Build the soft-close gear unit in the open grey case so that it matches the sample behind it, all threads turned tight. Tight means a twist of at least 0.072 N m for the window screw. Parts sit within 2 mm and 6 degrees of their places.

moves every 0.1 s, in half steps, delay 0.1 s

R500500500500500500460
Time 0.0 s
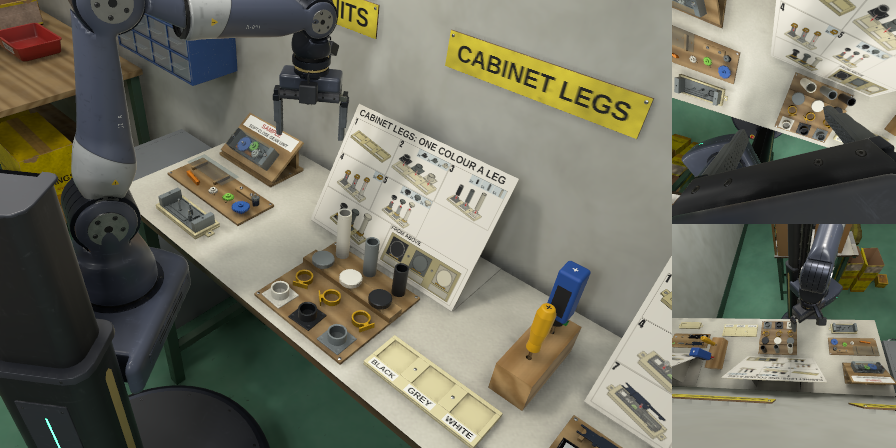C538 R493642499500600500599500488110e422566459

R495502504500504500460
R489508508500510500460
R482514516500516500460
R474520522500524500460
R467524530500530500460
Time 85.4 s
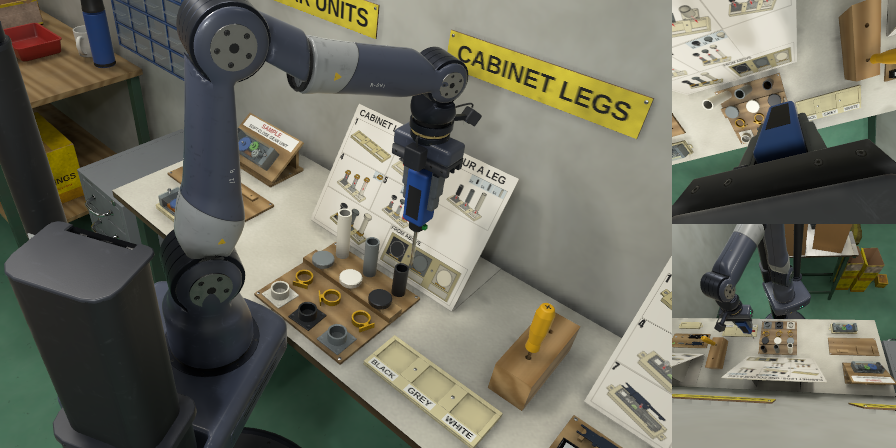C538 R541648456502600500573499432042e469565423

R405498553
R406496551
R408496553
R406498554
R406498554
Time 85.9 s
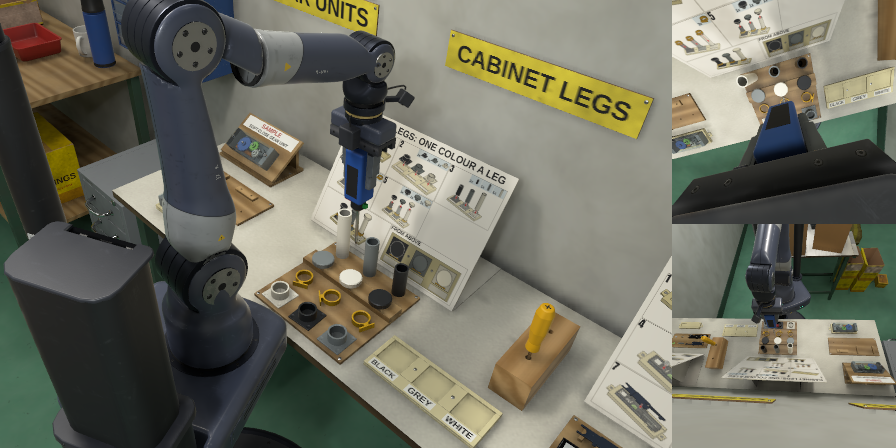C538 R514648471502600500573499432042e455564418

R406496554
R408496553
R405498556
R405500556
R405504556
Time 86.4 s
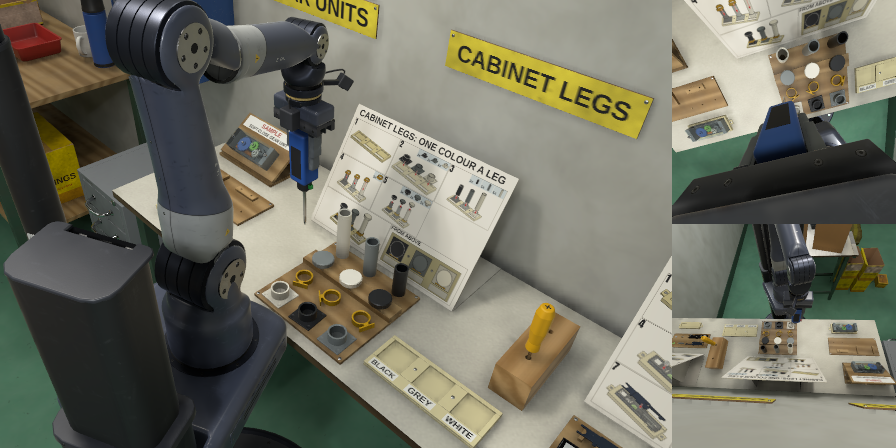C538 R488648485501600500573499432042e453564413

R406508554
R406512554
R409514554
R409520554
R408524553
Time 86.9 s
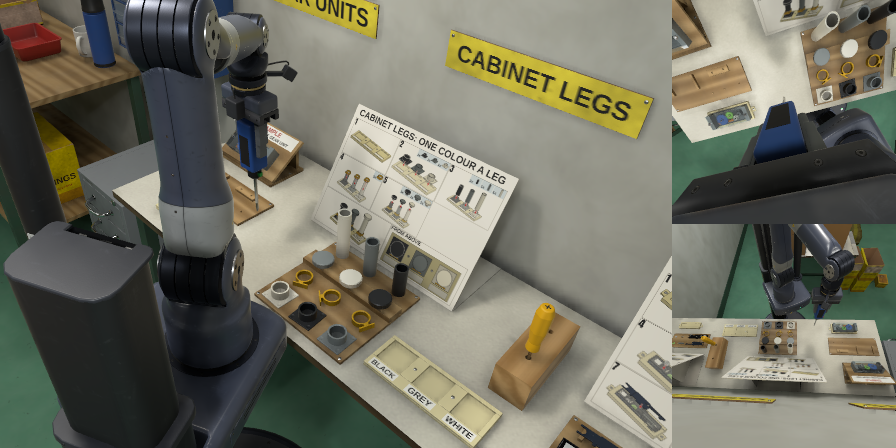C538 R463652499501600500573499432042e455564420

R409528554
R410530552
R415528551
R425526544
R440526536
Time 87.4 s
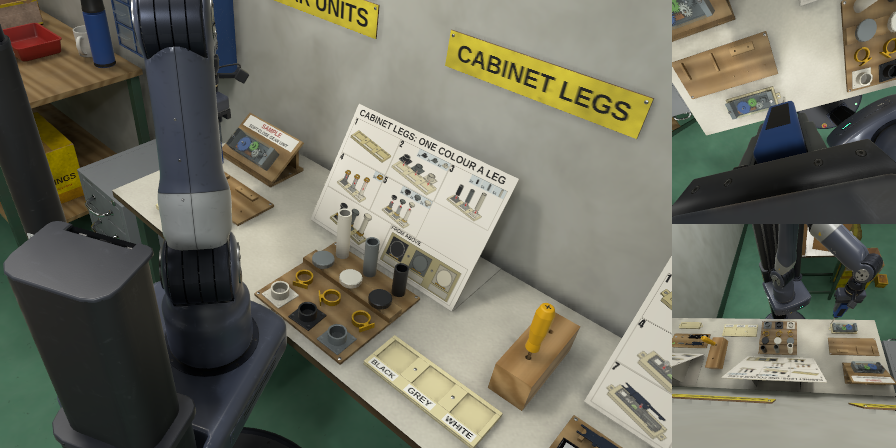C538 R438660512501600499573499432042e451566436

R459524523
R481520513
R493514505
R500508500
R501502498
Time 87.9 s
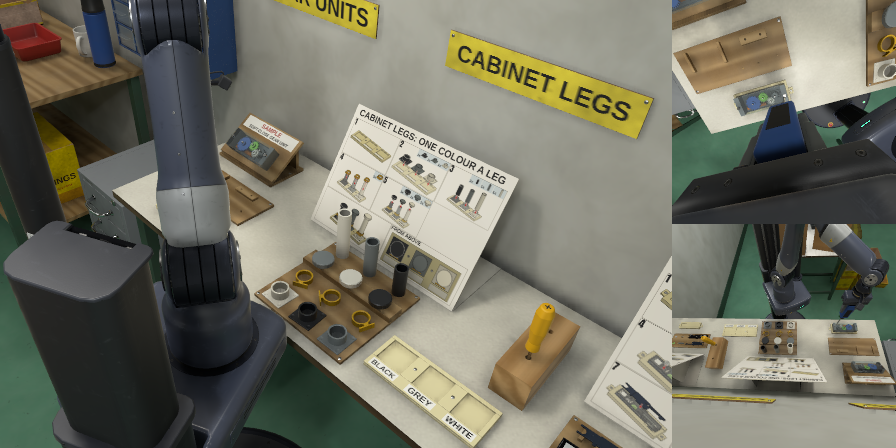C538 R431666517500600500573499432042e448568445

R503500500
hold
hold
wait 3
R505496497
hold
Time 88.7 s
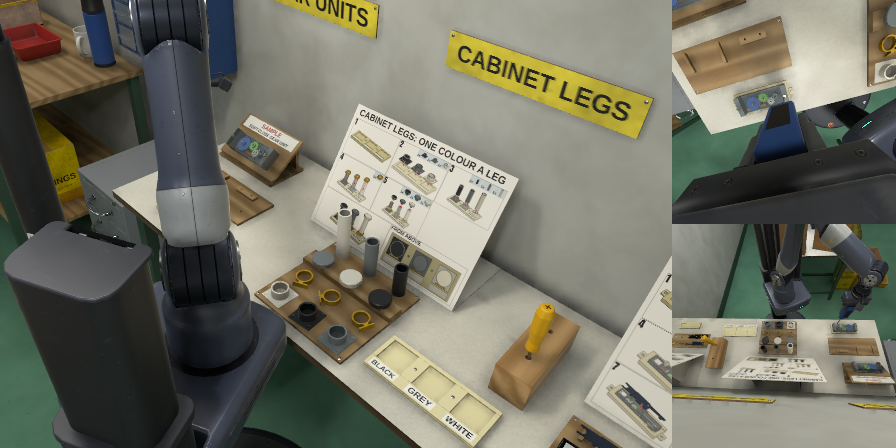C538 R431667517500600500573500432042e448568445

R503498497
hold
hold
hold
R500500497
R498506496
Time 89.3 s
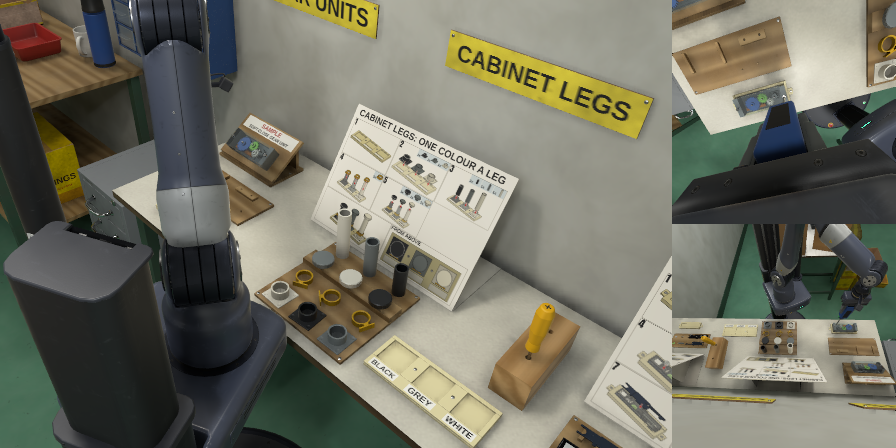C538 R431667517500600500573500432042e448568445

R498510496500502500500
R500510497
R501510498
R501510498
R501512498
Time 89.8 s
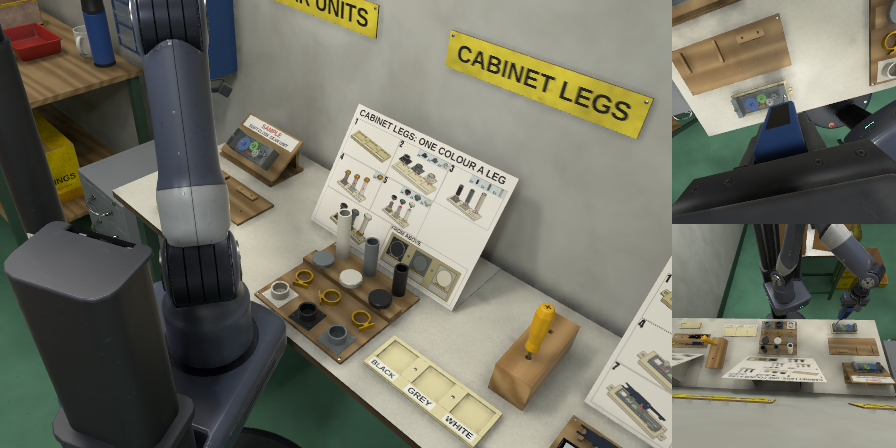C538 R431670516500600500572499431042e447569446

R501514498
R501512498500502500500
hold
hold
hold
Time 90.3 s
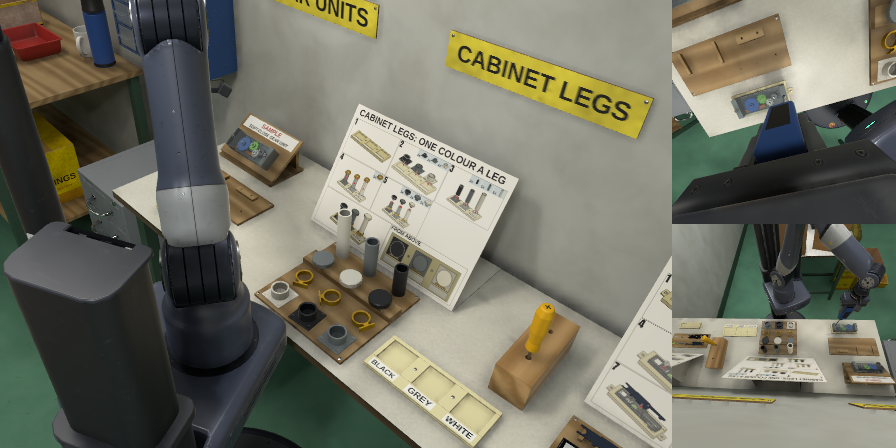C538 R430670516501600500572499430042e447569446

R501512498499502502500
hold
hold
hold
hold
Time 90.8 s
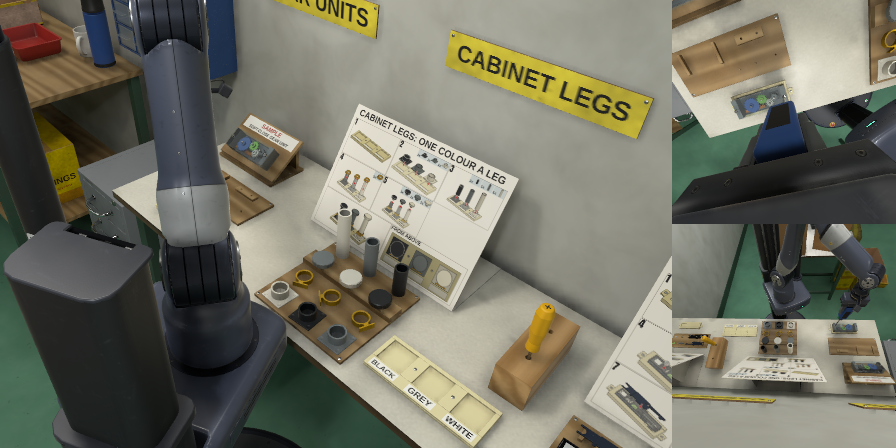C538 R431670517501600500571499430042e447569446

R503512497502502501500
hold
hold
hold
hold
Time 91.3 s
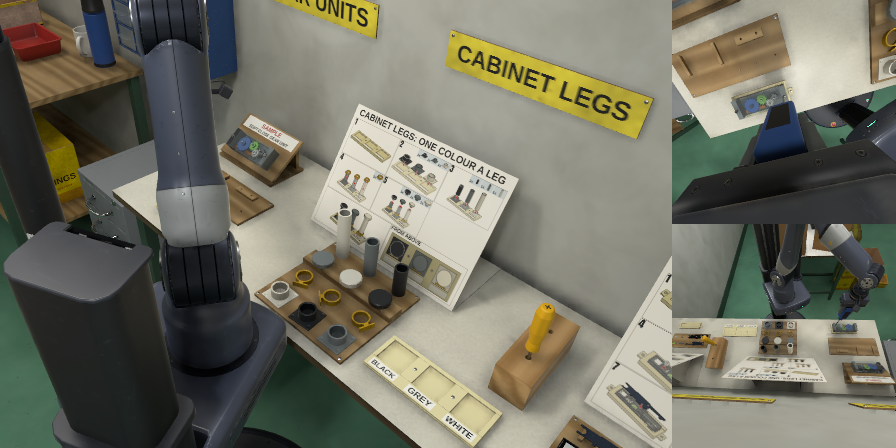C538 R431670516500600500571500429042e447569446

R501512498500502500500
hold
hold
hold
R501512498499502502500
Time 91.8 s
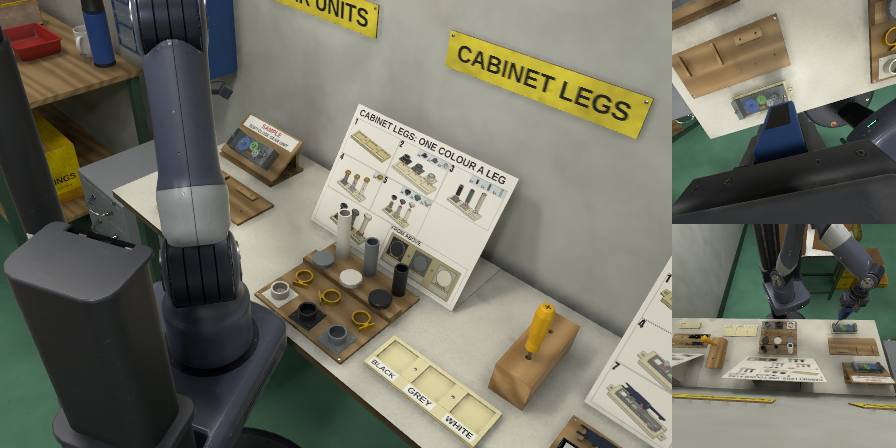C538 R431670516500600500570500429042e447569446

hold
hold
hold
hold
R501512498500502500500
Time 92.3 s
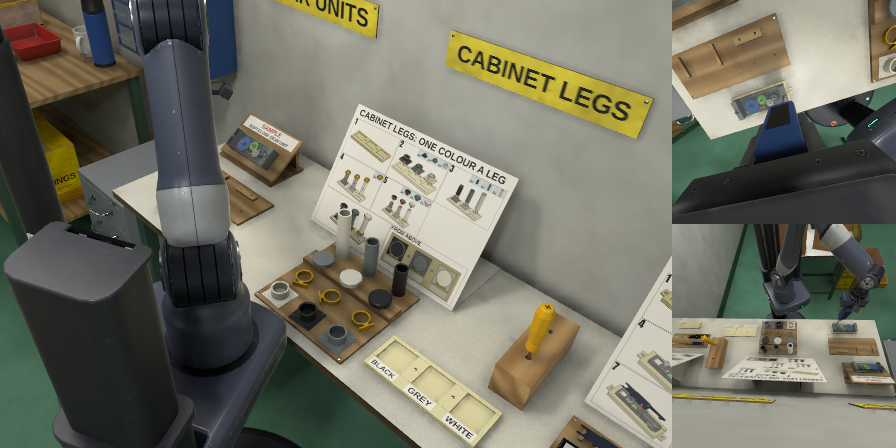C538 R431671517500600500570500428042e447569447

hold
hold
R503512497
hold
R501512498500502500500
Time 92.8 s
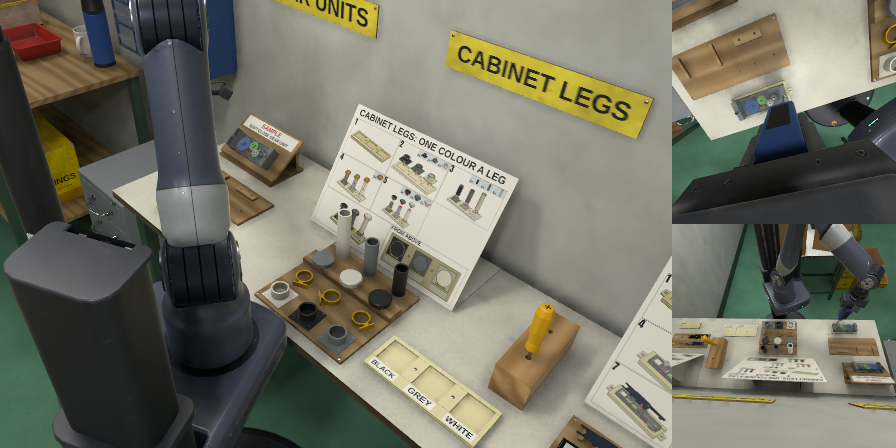C538 R431671516500600500569500428042e447569447

R500498500500500500500
hold
R501498498
hold
hold
R501498498500488500500
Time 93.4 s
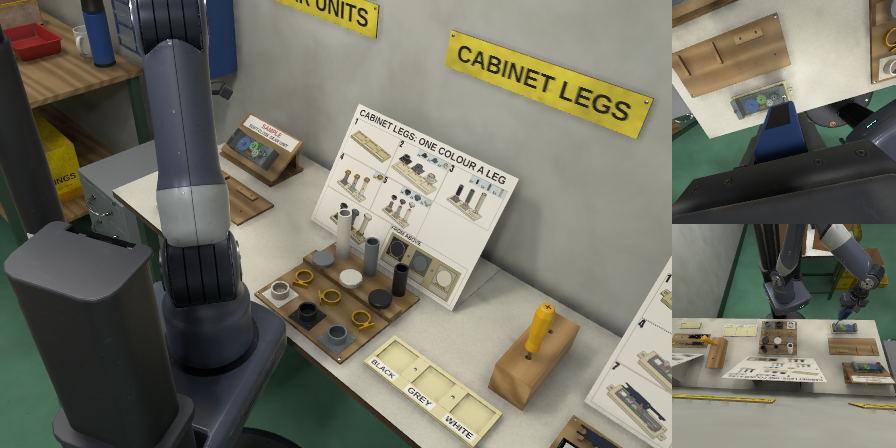C538 R431671517500600499571499429042e447569447

R501498498500476500500
R501496498500480500500
R501494498
R501484498
R501476498
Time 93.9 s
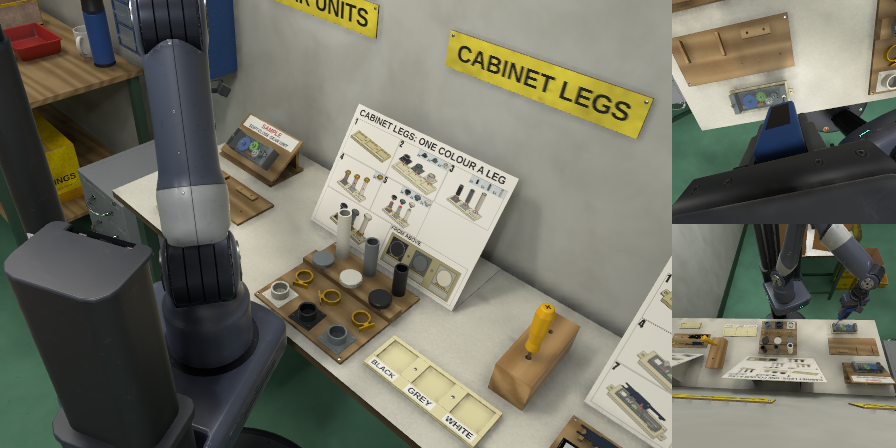C538 R431670517501600499579499439042e447569447

R501480498
R501490498
R503494500
hold
hold
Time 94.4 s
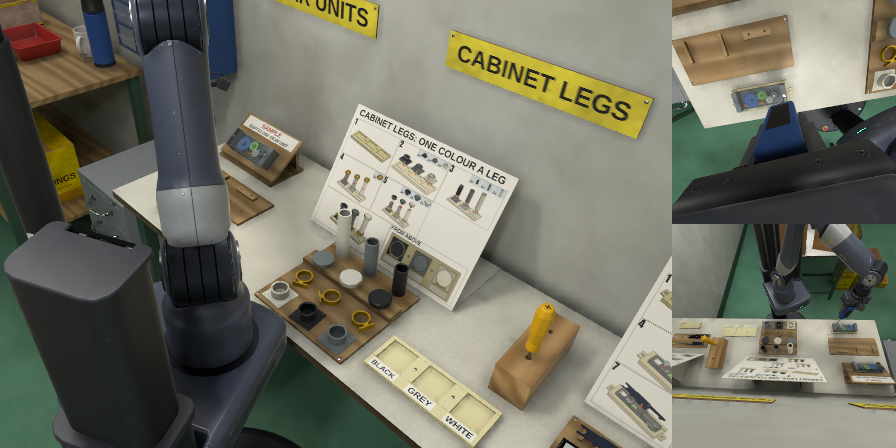C538 R431667517501600499579499439042e448568445

hold
R493496505
R483492514
R470488529
R458488540
R446490551
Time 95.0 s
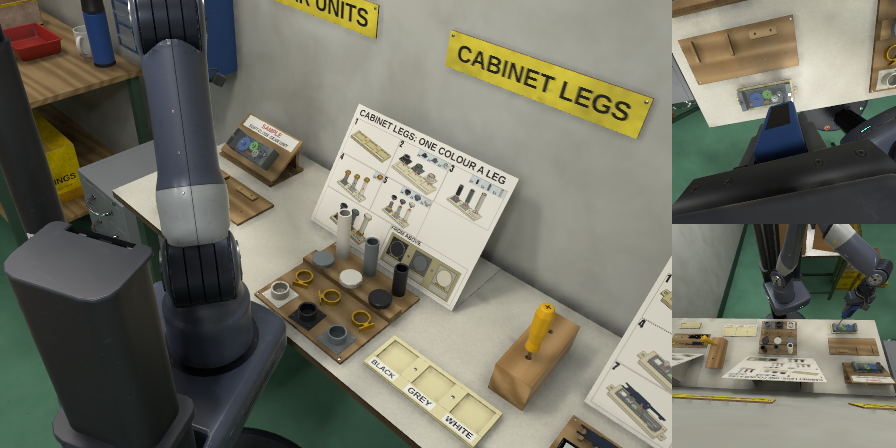C538 R427666520501600499579499438042e446570448

R441494557502500501500
R441498557
R449502551
R461504540
R471504528
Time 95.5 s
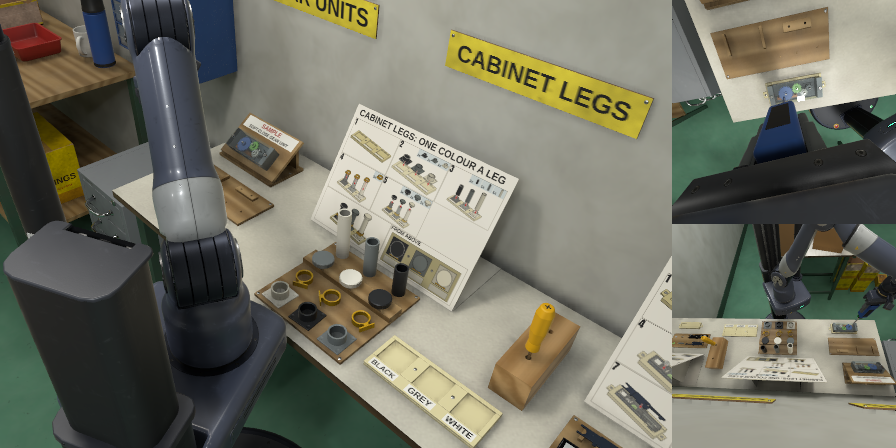C538 R411665535500600499579499439042e438577461

R481500516
R491500508
R497498503
R500496500
hold
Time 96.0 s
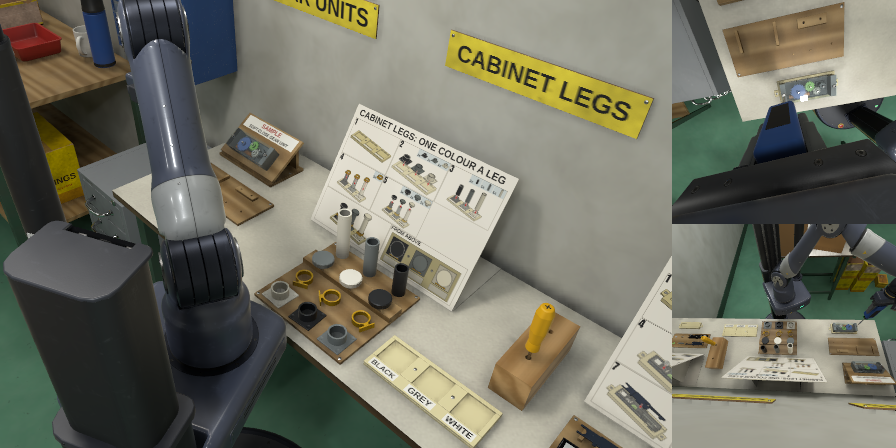C538 R406666540500600500579500439042e435580466

hold
R501500498
R503506500
R503510500
R501510498500502500500
R501510498
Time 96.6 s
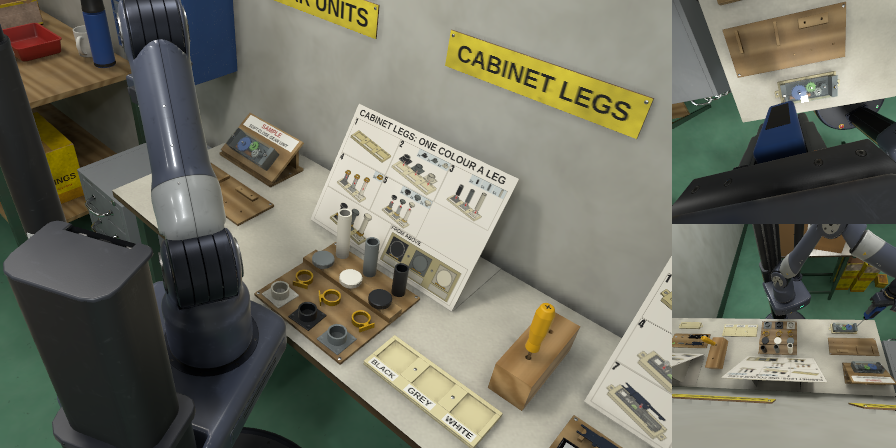C538 R406668541500600500579500439042e435581467

R503510497
R501512498
R501514498
R501514498500502500500
hold
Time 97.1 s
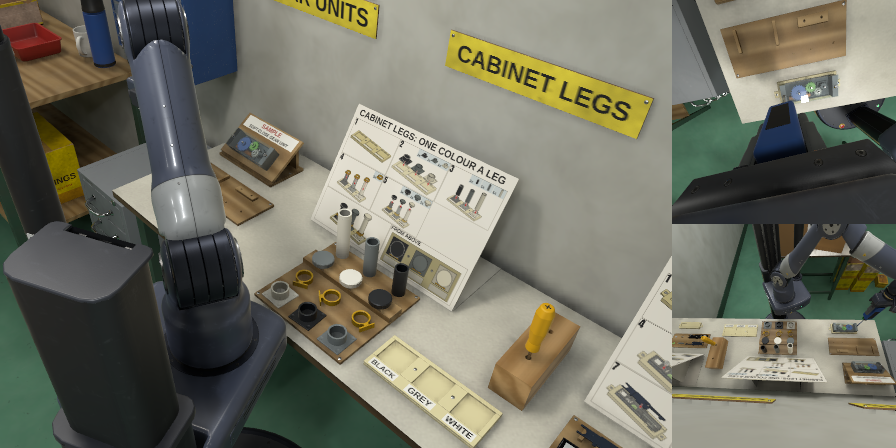C538 R406669541500600500578499438042e435581467

R501512498
hold
hold
hold
R503512497502502501500
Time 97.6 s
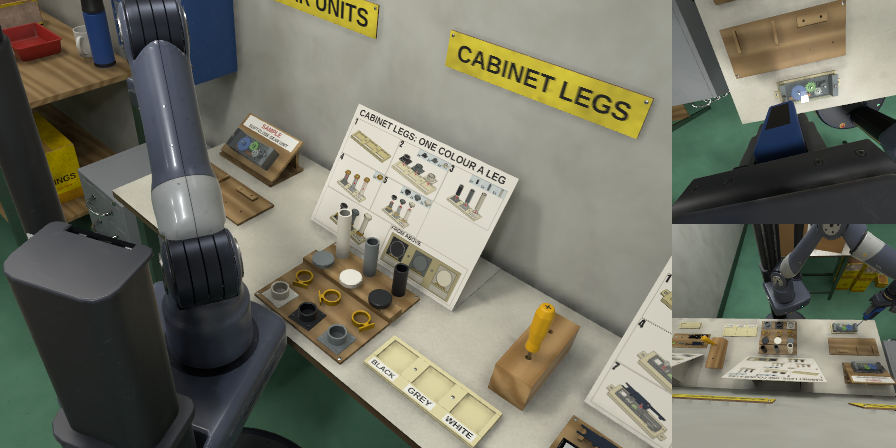C538 R406669541500600499578499437042e435582467

hold
R501512498
hold
R501512498500502500500
hold
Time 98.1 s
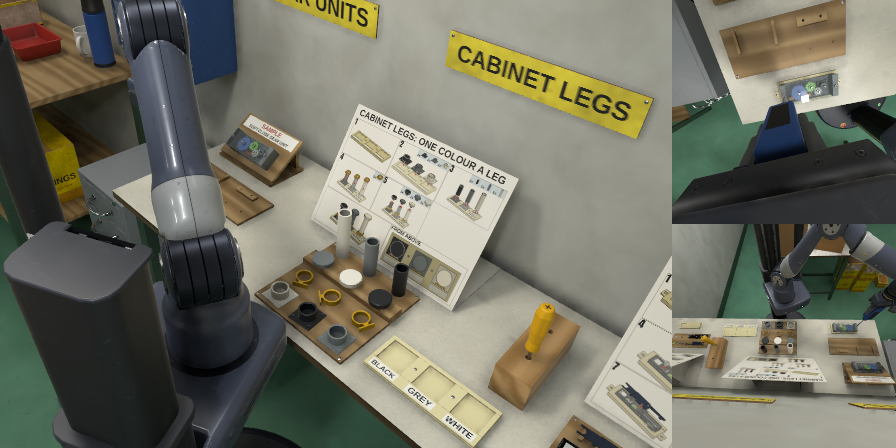C538 R406670540500600500577500437042e435581467

R501512498
hold
R501514498
hold
R501512498500502500500
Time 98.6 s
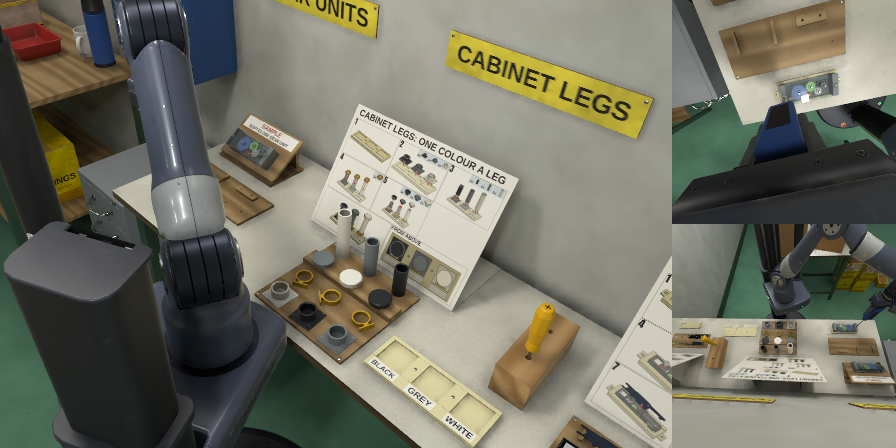C538 R406670540500600500577499436042e435582467

hold
hold
R503512497
R503512497502502501500
hold
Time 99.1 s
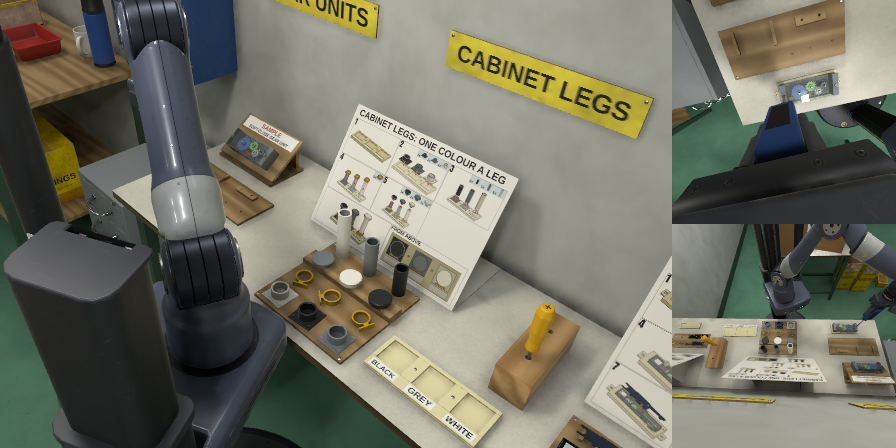C538 R406670541500600500576499435042e434582468

R501512498
R501514498
hold
R501512498500502500500
hold
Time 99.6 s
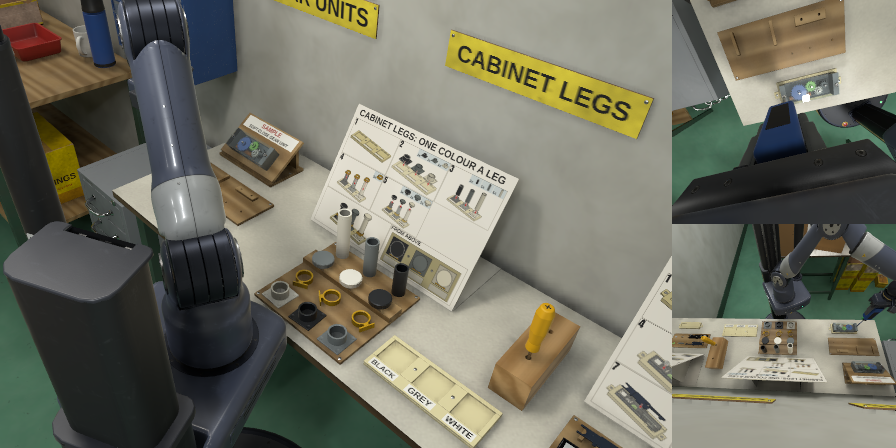C538 R406670540500600500576500434042e435582467

R501512498
hold
R503512497
hold
R501514498
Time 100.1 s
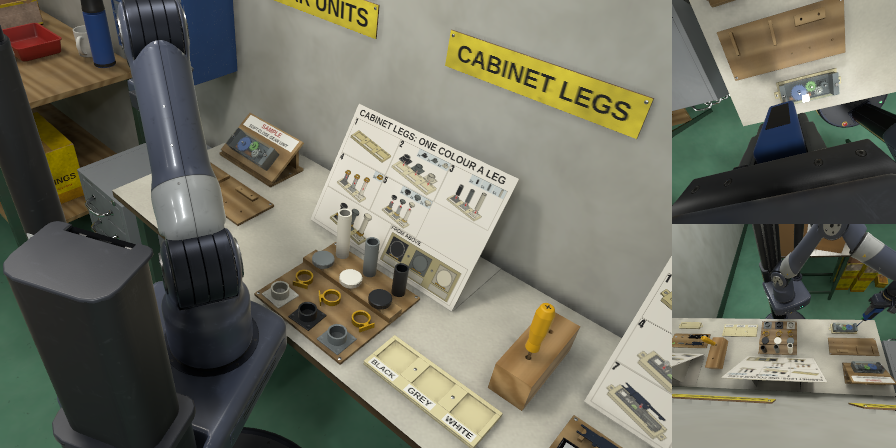C538 R406670541500600500576499434042e434582468

R501498498500500500500
hold
R501498498
hold
hold
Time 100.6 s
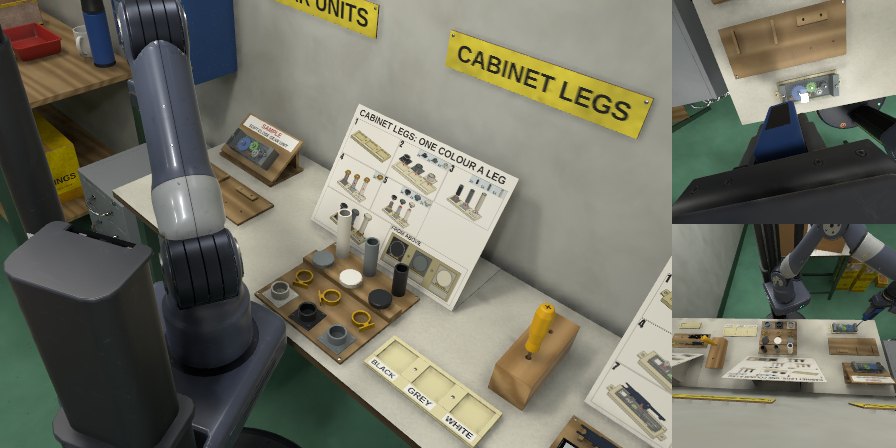C538 R406670541500600499577499436042e435582468

R501498498500490500500
R501496498500476500500
R501494498502480501500
R501492498
R501484498
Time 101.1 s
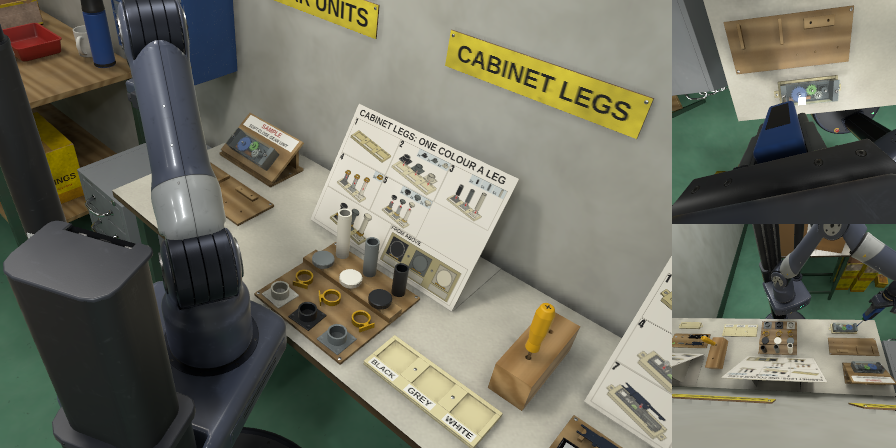C538 R406670541500600499584499445042e435582468

R501478498
R503480497
R501488498
R501494498
hold
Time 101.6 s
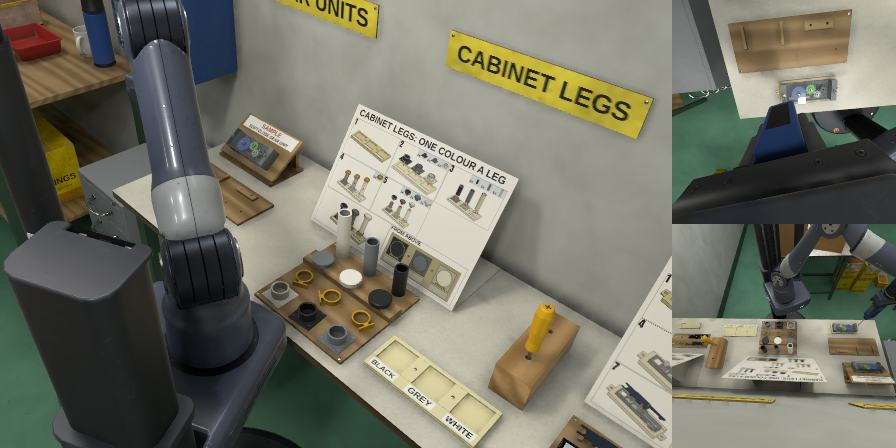C538 R406667541500600500584500446042e435581466

hold
R511488491
R521478484
R536468473
R551460462
R566456451
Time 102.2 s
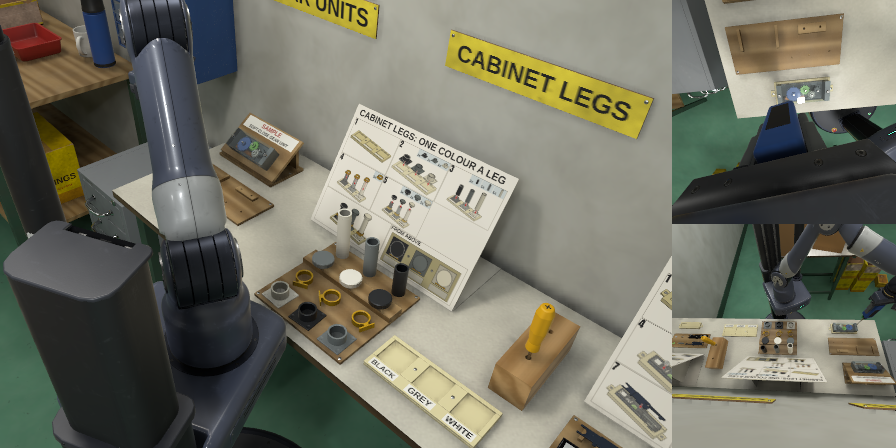C538 R411663538500600500584500446042e438578463

R578458443498502499500
R585464438498504499500
R586472437
R587478435500502500500
R590480435500504500500
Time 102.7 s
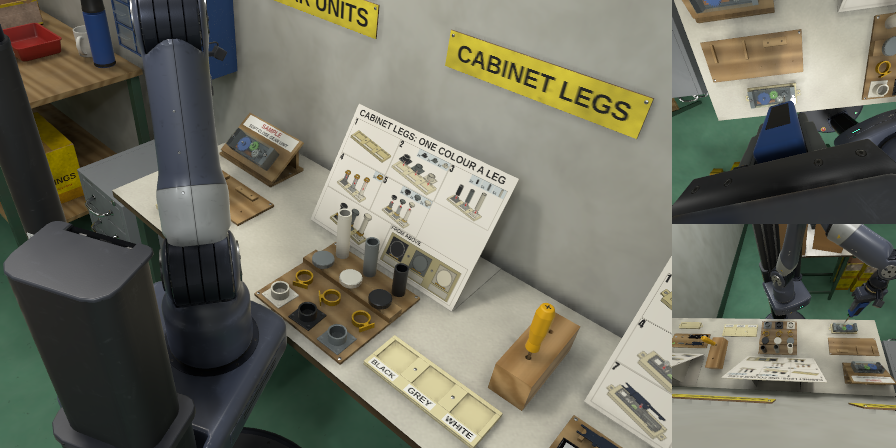C538 R431654523500600500583500444042e448568445

R590482435
R587482435498502499500
R587482435498502499500
R589482436498504499500
R589484439
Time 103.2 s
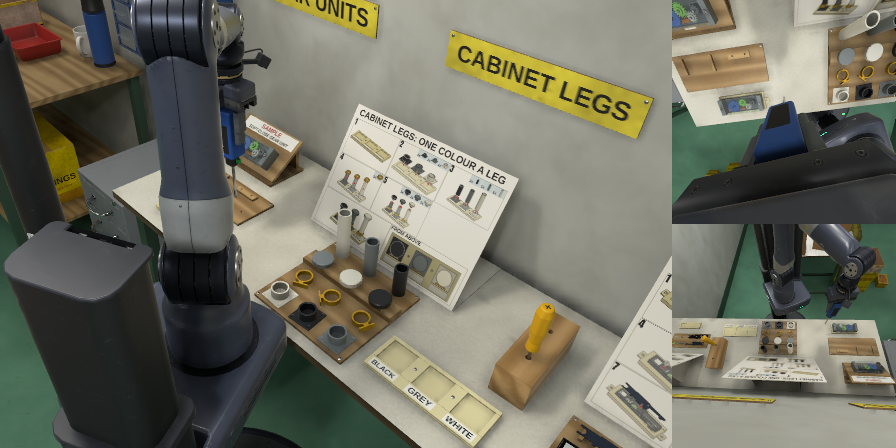C538 R455650505500600500582500442042e454564426

R592486439498502499500
R592490439498502499500
R592492442500504500500
R595494444
R596496446498502499500
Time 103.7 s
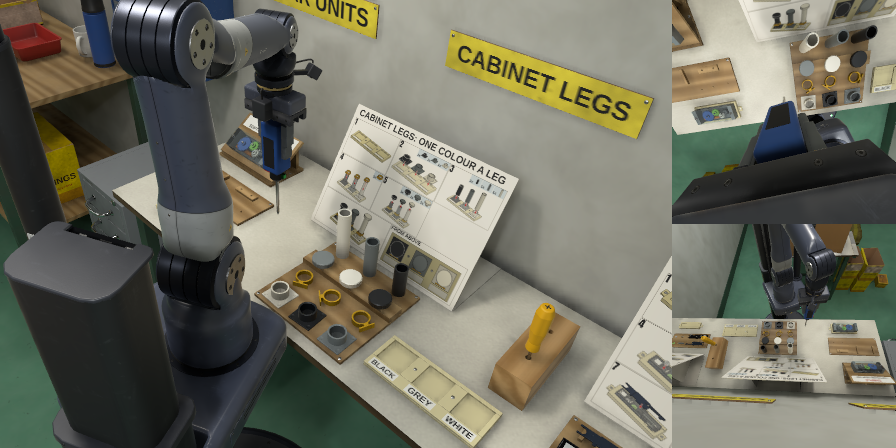C538 R480647489499600500580500440042e453564413

R596498446498502499500
R595498447500504497500
R598496447
R598496447498502499500
R598498447
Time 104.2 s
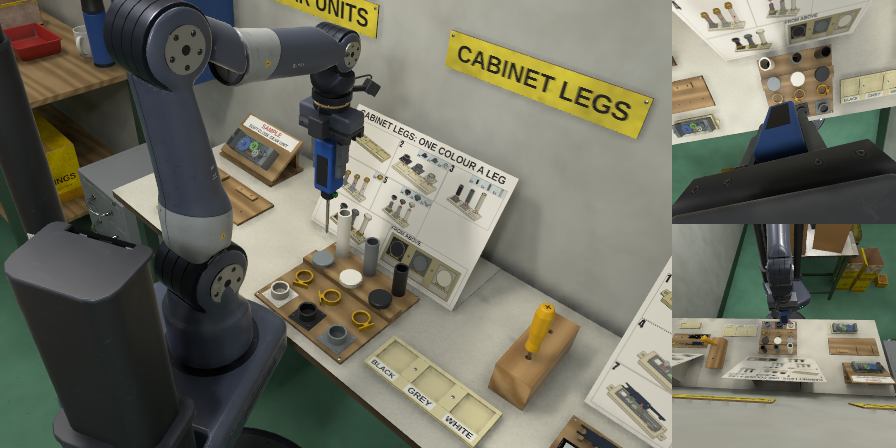C538 R506647474500600500578500438042e452564414

R598498447498504499500
R595498447
R595498447500502500500
R598498447500502500500
R598500447498504499500
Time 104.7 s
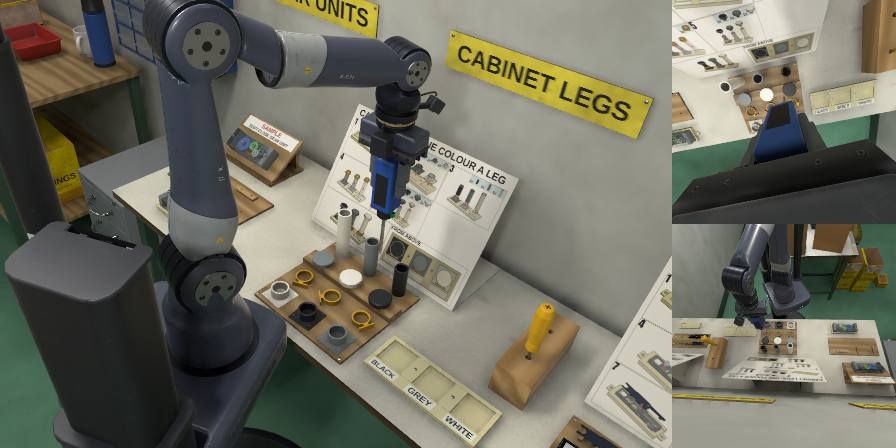C538 R532646460500600500577500436042e461564421

R596500446
R596498446498502499500
R596498446500502500500
R599498445500504500500
R599500445
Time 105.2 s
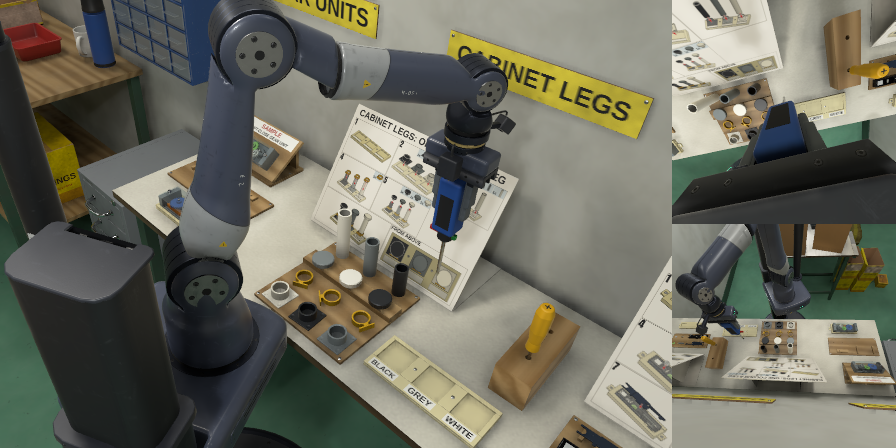C538 R557646445500600500575500434042e479567424

R595500447500502497500
R595498447500504497500
R597498448
R600500460
R603500475
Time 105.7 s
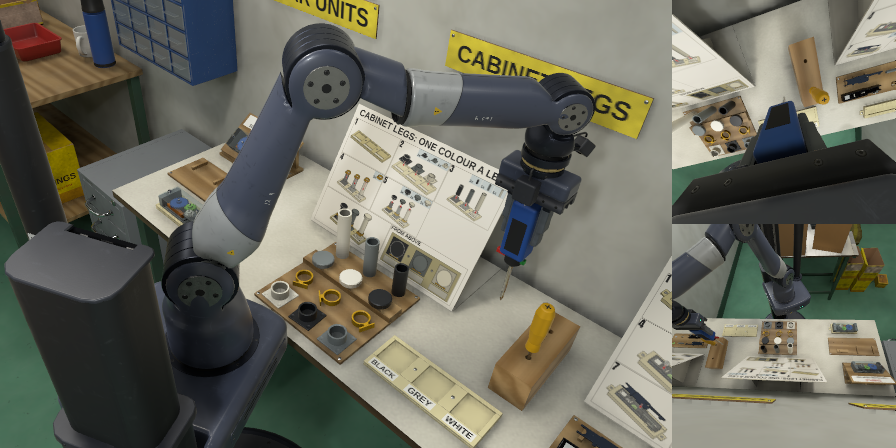C538 R584646431500600500573500432042e501577422

R600504496
R587512512
R554532514
R520546507
R502538501
